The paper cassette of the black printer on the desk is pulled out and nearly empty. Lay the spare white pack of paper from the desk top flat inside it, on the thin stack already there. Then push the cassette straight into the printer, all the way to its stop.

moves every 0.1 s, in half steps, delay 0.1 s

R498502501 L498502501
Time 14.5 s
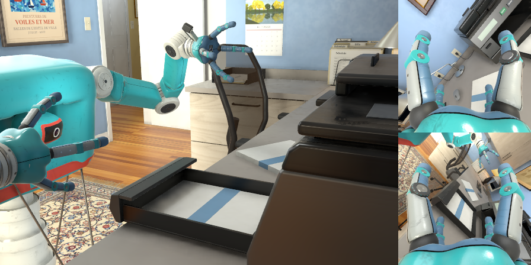C515 R438542403532506595594490469126t500427623i572500623m500572623r428500623e364582368 L516517523568507427427504432126t500573623i573500623m500427623r427500623e463564612

E510497
E531492
E554486
E564483
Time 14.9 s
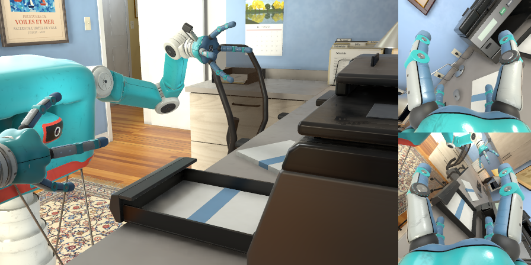C515 R438542403532506595595490469126t500427623i572500623m500572623r428500623e364582368 L516517523568507427427504432126t500573623i573500623m500427623r427500623e463564612

E551486
hold
hold
hold
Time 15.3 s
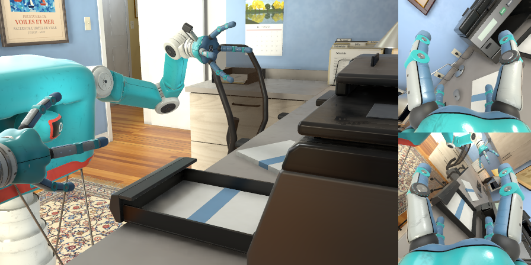C515 R438542403532506595595490469126t500427623i572500623m500572623r428500623e364582368 L516517523568507427427504432126t500573623i573500623m500427623r427500623e463564612

hold
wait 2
L520522496500492512500
L542544491498482526500
L550552487497478530500
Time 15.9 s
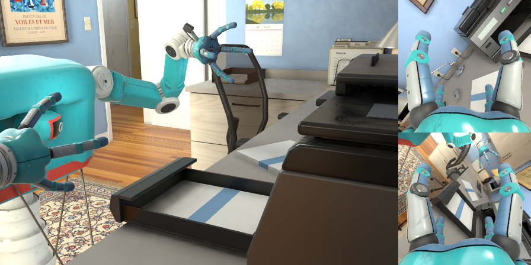C515 R438542403532506595594490469126t500427623i572500623m500572623r428500623e364582368 L517519523570509429428501430126t500573623i573500623m500427623r427500623e464563612

L548552487499480530500
L548552487499480530500
L548554487497480530500
L548554487497480530500
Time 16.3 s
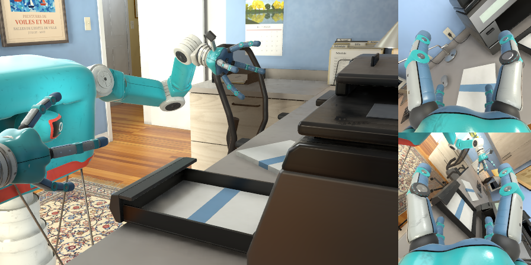C515 R438542403532506595594490469126t500427623i572500623m500572623r428500623e364582368 L529530520576526440442485420126t500573623i573500623m500427623r427500623e470561607

L548552489499480530500
L550550489499478530500
L550552487497478530500
L548552487497480530500
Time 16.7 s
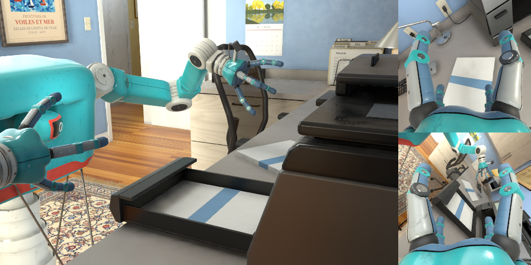C515 R438542403532506595594490469126t500427623i572500623m500572623r428500623e364582368 L540542518577542452460473412126t500573623i573500623m500427623r427500623e477560599

L548552487499480530500
L548552487499480530500
L550552487497480530500
L550552489497480530500
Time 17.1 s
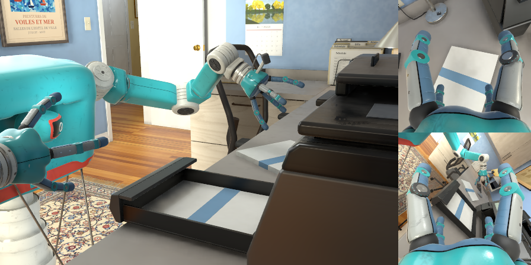C515 R438542403532506595594490469126t500427623i572500623m500572623r428500623e364582368 L551554515572559463481465408126t500573623i573500623m500427623r427500623e483561588

L544548489500482528500
L526530492500488518500
L508510498
R498500502
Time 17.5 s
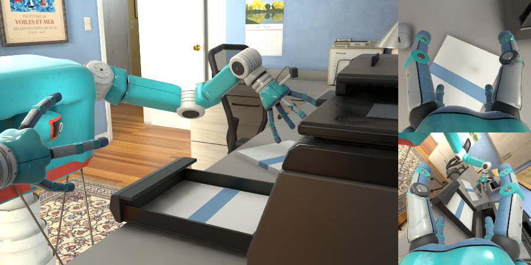C515 R439542403532506595594490469126t500427623i572500623m500572623r428500623e364582368 L560563512563572471500463407126t500573623i573500623m500427623r427500623e488561578

hold
hold
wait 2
L498502504
hold
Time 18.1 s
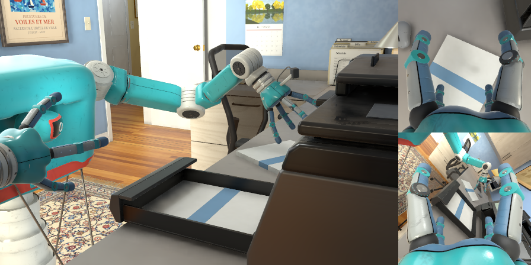C515 R438542403532506595595490469126t500427623i572500623m500572623r428500623e364582368 L560563512563572471500463407126t500573623i573500623m500427623r427500623e488561578

hold
hold
L521512470502502500500e513490470
L543522441506506498500e523486438
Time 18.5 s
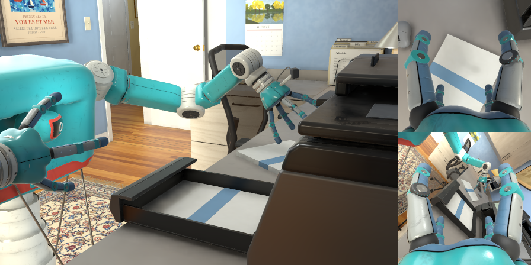C515 R438542403532506595595490469126t500427623i572500623m500572623r428500623e364582368 L561564512563572471500463407126t500573623i573500623m500427623r427500623e488561578

L553528427508508498500
L551528429508508498500
L547526435506508498500
L543528439506506498500
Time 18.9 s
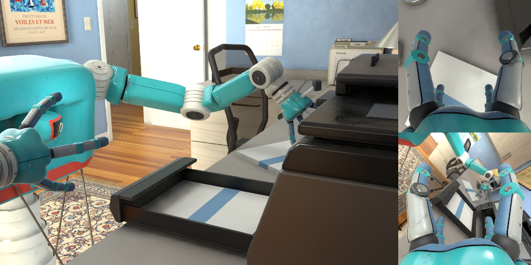C515 R438542403532506595594490469126t500427623i572500623m500572623r428500623e364582368 L572570497562573472495468405126t500573623i573500623m500427623r427500623e492559562

L537532451506506500500
L527536462
L514540480502502498500
L502540496
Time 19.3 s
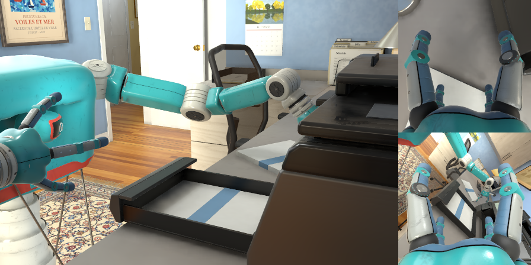C515 R438542403532506595594490469126t500427623i572500623m500572623r428500623e364582368 L580577487561575472491471405126t500573623i573500623m500427623r427500623e493556547

L488526518
L471508532500498500500
L457500539500496500500e493520564
L449502541e491518568
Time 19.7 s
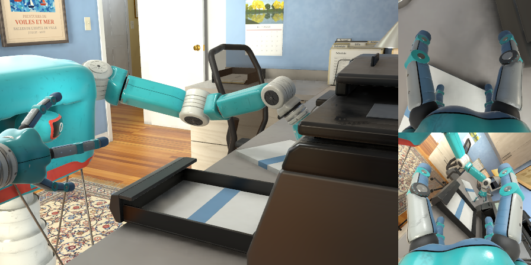C515 R439542403532506595595490469126t500427623i572500623m500572623r428500623e364582368 L576581491561574473492472404126t500573623i573500623m500427623r429500624e492561551

L441502545500498500500
L437502547500496500500r497500499
L439502551500496500500r496500498
L441502555500496500500r495500498
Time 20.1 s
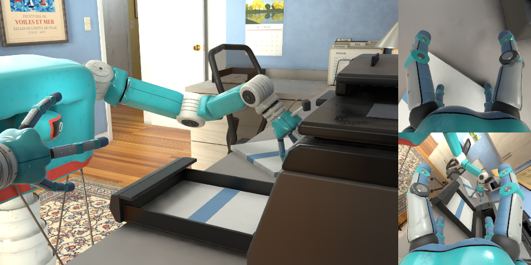C515 R439542403532506595595490469126t500427623i572500623m500572623r428500623e364582368 L564581500562574474495471404126t500573623i573500623m500427623r430500624e489566566

L443502557502494502500e479504568
L447500559502494502500r494500498
L449500561500494500500r495500498
L451502563500492500500r496500498e467512557
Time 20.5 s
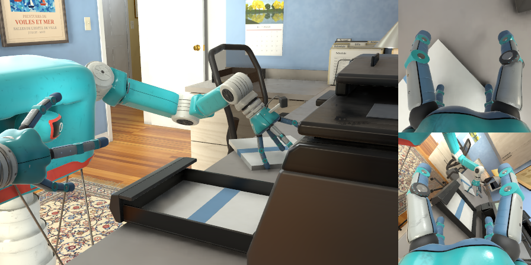C515 R439542403532506595595490469126t500427623i572500623m500572623r428500623e364582368 L552581513563574477499472404126t500573623i573500623m500427623r427500623e484568581

L455502565500490500500e465526541
L459502567502488500500e461536531
L461502569502488500500e463524537
L463502569500488500500r499500500e463510545
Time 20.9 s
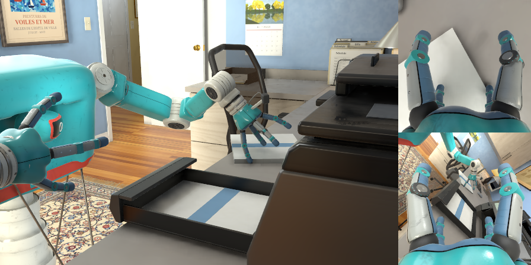C515 R439542403532506595595490469126t500427623i572500623m500572623r428500623e364582368 L542581527565574483507472404126t500573623i573500623m500427623r425500622e476574591

L467502571500486500500r501500500e461518535
L469502573502486500500e459520531
L471502574502486500500r502500501
L475502574500484500500r502500501
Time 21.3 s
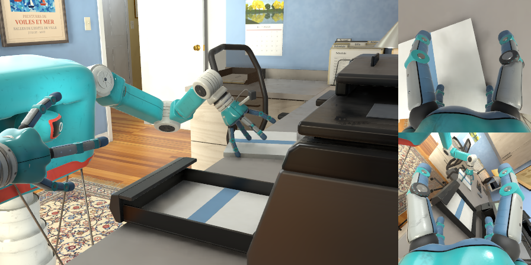C515 R438542403532506595595490469126t500427623i572500623m500572623r428500623e364582368 L535581543566574490517472406126t500573623i573500623m500427623r425500622e467578600

L479502576500482500500
L481502578502482500500r504500502
L483502576502482500500
L485502576500482500500r504500502
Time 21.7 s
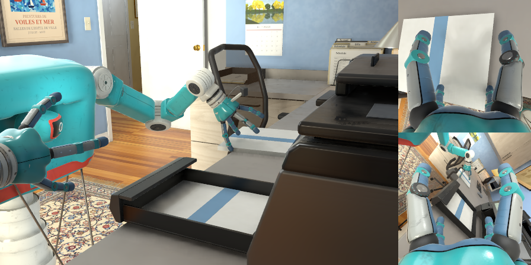C515 R438542403532506595595490469126t500427623i572500623m500572623r428500623e364582368 L531581559567574498529472409126t500573623i573500623m500427623r425500622e457579608

L489502570500484500500r504500502
L491502564502486500500r505500502e472492524
L495502556502486500500e478490520
L497498546500488500500
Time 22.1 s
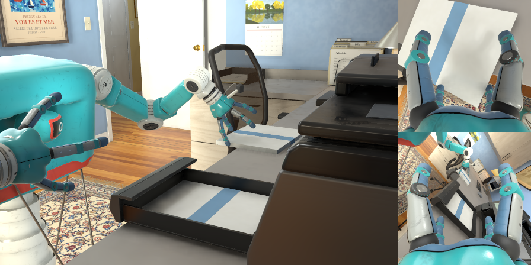C515 R438542403532506595595490469126t500427623i572500623m500572623r428500623e364582368 L528581574567574507540472413126t500573623i573500623m500427623r426500623e449580614

L496484528498494496500
L492470514494500492500t500496500i496500500m500504500r502500501
L488470516490502488500t500495500i495500500m500505500r501500500
L484482522484502484500t500492500i492500500m500508500r499500499
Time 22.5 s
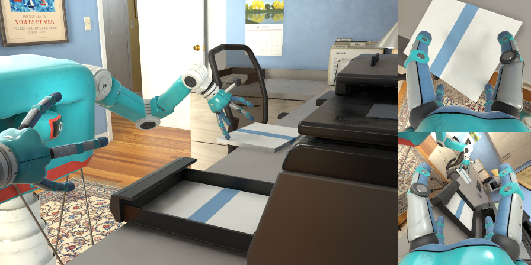C515 R438542403532506595595490469126t500427623i572500623m500572623r428500623e364582368 L527576580569572506542467415126t500571623i570500623m500430623r429500624e446580616

L483494530480504478500t500489500i489500500m500511500
L481502536478504474500t500490500i489500500m500511500
L481506540480506474500t500492500i489500500m500511500r499500500
L479508540482508474500t500495500i489500500m500511500e418540489
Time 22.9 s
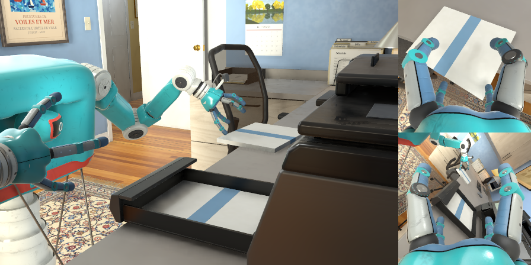C515 R438542403532506595595490469126t500427623i572500623m500572623r428500623e364582368 L524574586580559494533449421103t500559623i558500623m500442623r428500623e433588615

L479512544482510474500t500496500i489500500m500511500e416532487
L477514548486514472500t500496500i489500500m500511500
L477518550490516472500t500495500i490500500m500510500
L477520550492518472500t500494500
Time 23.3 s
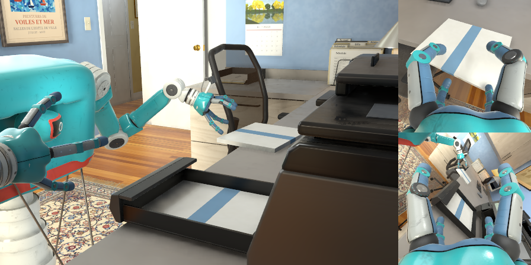C515 R438542403532506595595490469126t500427623i572500623m500572623r428500623e364581368 L520576596589541481513435425085t500553623i546500623m500454623r427500623e415596611

L481526544492518476500t500494500i495500500m500505500
L485534536494518480500t500494500i495500500m500505500
L494542526496518484500t500494500
L500550514498516488500t500494500i497500500m500503500
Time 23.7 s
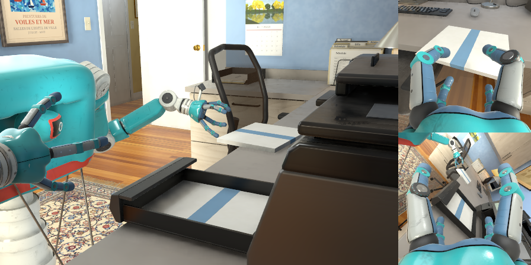C515 R438542403532506595595490469126t500427623i572500623m500572623r428500623e364582368 L516582604591524467493431428071t500546623i539500623m500461623r427500623e403598608

L504560502498516494500t500495500
L506560496500516498500t500496500
L504540498r501500500
Lt500493498i489500497m500511497r513500503
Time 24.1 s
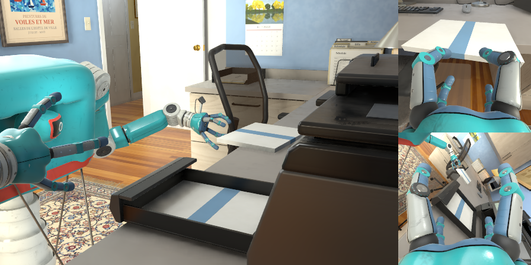C515 R438542403532506595595490469126t500427623i572500623m500572623r428500623e364582368 L517593605588520457482431430064t500540624i537500624m500463624r427500623e404602604

L500504500t500497500i499500500m500501500r503500500
L500502500i501500500m500499500r509500499
Lr507500498
Lr509500499
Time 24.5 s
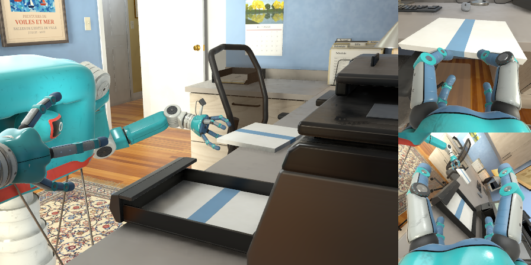C515 R438542403532506595595490469126t500427623i572500623m500572623r428500623e364582368 L517594605588520457482431430058t500536623i535500623m500465623r436500624e404602604

Lr510500499
Lr511500500
Lr512500500
L510502496t500498500i498500500m500502500r512500500
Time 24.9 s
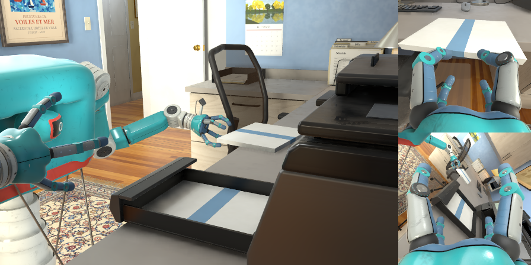C515 R438542403532506595595490469126t500427623i572500623m500572623r428500623e364582368 L517594605588521457482431430059t500537623i536500623m500464623r449500623e404602604

L528502486r512500500
L542502477t500496500i496500500m500504500r512500500
L546500475500498500500t500496499i496500499m500504499r505500500
L546500477t500488497i485500496m500515496r513500497
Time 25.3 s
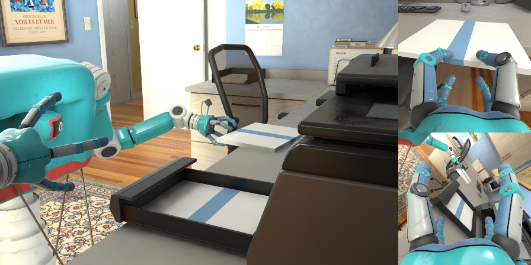C515 R438542403532506595594490469126t500427623i572500623m500572623r428500623e364582368 L524594601588521457482431430054t500534623i534500623m500466623r462500623e409602604

L546502477500498500500t500497500i497500500m500503500r503500500
L536502483t500491500i492500501m500508501r510500500
L518502490t500491501i492500502m500508502r510500501
L506502498t500489501i490500501m500510501r511500501
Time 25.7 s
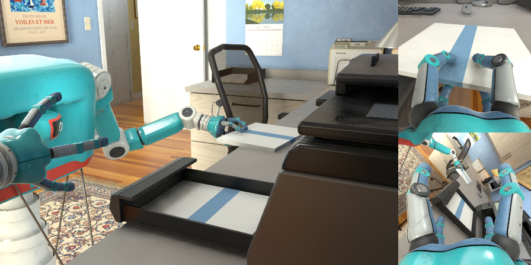C515 R438542403532506595594490469126t500427623i572500623m500572623r428500623e364582368 L533594597589521458483431430037t500525623i526500623m500474623r470500623e417603603

Lt500489500i488500500m500512500r511500500
L502504500t500503500i499500500m500506500r512500500
L502504500m500506500r506500500
L504498498498500496500i502500499m500500499r506500500
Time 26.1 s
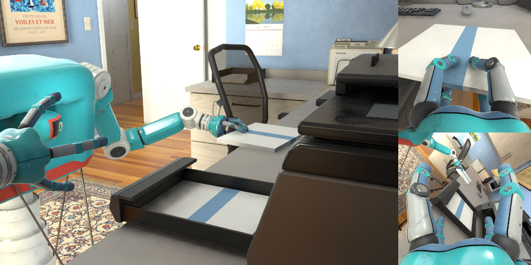C515 R438542403532506595594490469126t500427623i572500623m500572623r428500623e364581368 L533593597589520458483431430023t500520624i519500624m500483624r483500624e418603603

L506484496494500488500t500492497i490500496m500509496r508500496
L508470496490500482500t500481492i476500488m500522486r521500487
L508464496490500480500t500474486i466500478m500533476r531500477
L506472496492500484500t500479488i468500478
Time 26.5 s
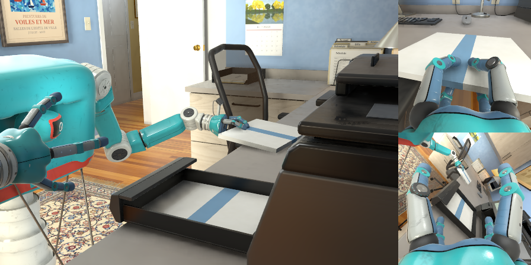C515 R438542403532506595595490469126t500427623i572500623m500572623r428500623e364582368 L535589596590510458476430433017t500516622i517500623m500486622r485500623e419604601

L502486498496500490500t500478486i466500474m500533475r532500475
hold
hold
Lr532500476
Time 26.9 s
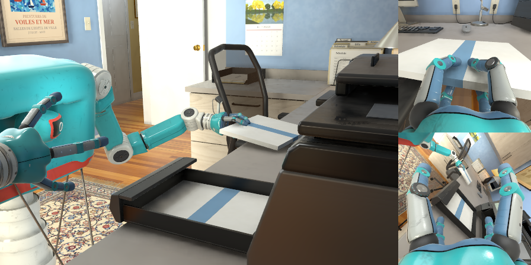C515 R439542403532507595595490469126t500427623i572500623m500572623r428500623e364582368 L535587595590505457473430434016t500516622i517500623m500486622r486500622e421606599

hold
hold
L498496498
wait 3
L522480488496514494500
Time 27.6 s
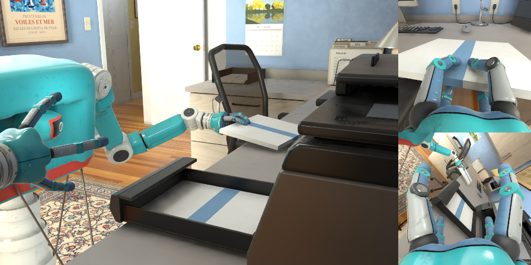C515 R439542403532507595595490469126t500427623i572500623m500572623r428500623e364581368 L535586595590505457473430434016t500516622i517500623m500486622r486500622e420606599

L542460473496530490500
L539452455496538488500
L521460442498538490500
L503468426498536490500
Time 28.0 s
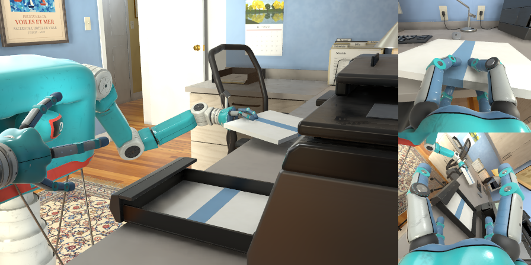C515 R439542403532507595595490469126t500427623i572500623m500572623r428500623e364582368 L542580589581501442459430442016t500516622i517500623m500486622r486500622e432602600

L491474414498536492500
L484476406500536492500i466499474m500532476r531499477
L478478404500536492500i466499474r531499477
L478480402498538492500t500477485i466499473r531499476
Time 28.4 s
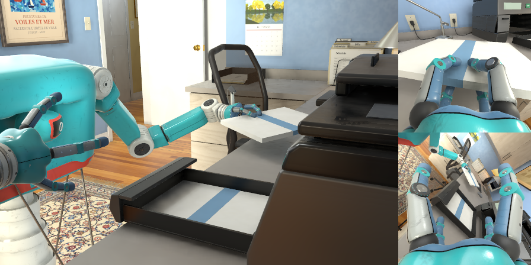C515 R439542403532507595595490469126t500427623i572500623m500572623r428500623e364582368 L541574571562498422441433455016t500516622i517500623m500486622r486500622e440600599

L478478400498538492500i466499473r531499476
L478480402498536492500i466499473r531499476
L478482404498534492500i466499473r531499477
L480484406498532494500i466499473m499532476r531498477
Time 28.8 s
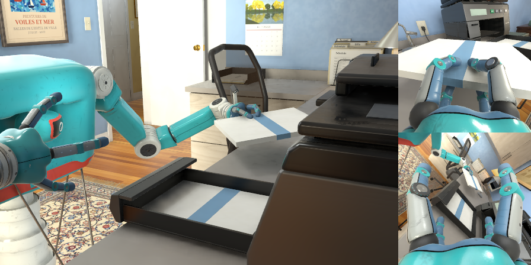C515 R439542403532506595595490469126t500427623i572500623m500572623r428500623e364582368 L535570548538496408428436473016t500516622i517500623m500486622r486500622e448600594

L482486410498530494500i465498473m499532476r531498477
L481490416498526494500i465498473m499532476r531498477
L483494420498522494500i465498473m499532476r531498477
L483496420496520496500i465498473m499532476r531498477
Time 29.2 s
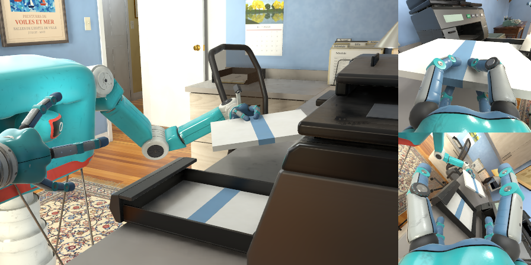C515 R439542403532506595595490469126t500427623i572500623m500572623r428500623e364582368 L531567528516495401421439490016t500516622i517500623m500486622r486500622e456599587

L485496422496518496500i465498473m499532476r531498477
L485498424496518496500i465498473m499532476r531498477
L483498424496518496500i465498473m499532476r531498477
L483496422496520496500i465498472m499532476r531498477
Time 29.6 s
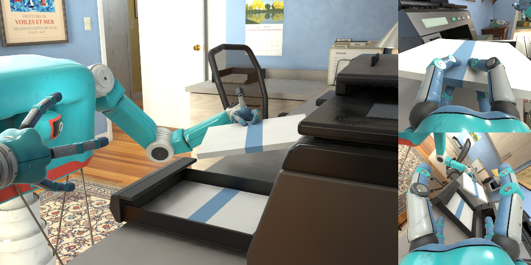C515 R439542403532506595595490469126t500427623i572500623m500572623r428500623e364582368 L528566511501495400419441502016t500516622i517500623m500486622r486500622e462598579

L485496422496520496500i465498472m499532476r531498477
L485496424496518496500i465498472m499532476r531498477
L483496424496518496500i465498472m499532476r531498477
L483496422496518496500i465498472m499532476r531498477
